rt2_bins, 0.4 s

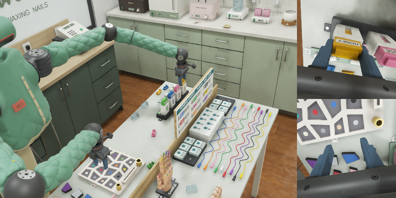R 513 -22 149, 0 0 -100, 98 -21 0, 50. L 711 844 119, 0 0 -100, -23 -97 0, 47. Base. Camera 1163 -902 1246, -31 76 -57, 94 32 -9

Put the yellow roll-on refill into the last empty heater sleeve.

0 128 128 128 128 128 128 138 128 128 127 128 128 128 103 128 128 128
